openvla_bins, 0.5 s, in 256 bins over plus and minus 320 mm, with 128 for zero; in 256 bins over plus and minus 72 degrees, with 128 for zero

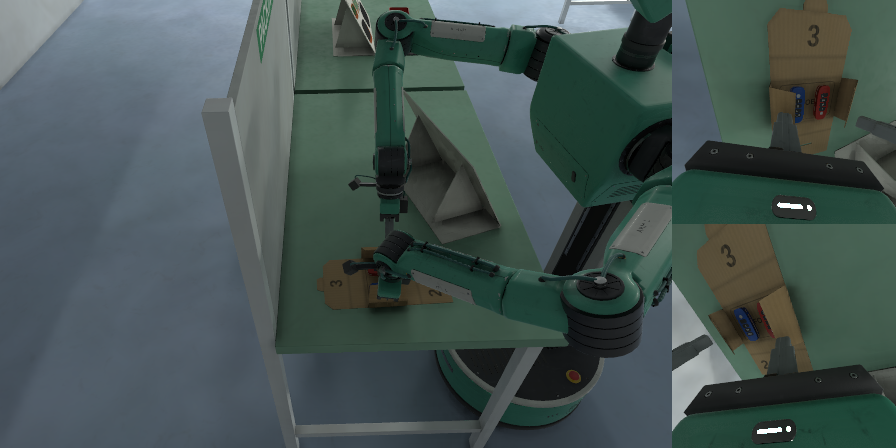R 139 35 1218, 4 89 45, 11 -45 88, 0. L 118 151 1107, -1 45 89, 12 -89 44, 0. Base. Camera 980, -1 -70 -72

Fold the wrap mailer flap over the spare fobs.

170 135 127 152 192 162 3 99 127 136 110 168 188 0 128 128 128
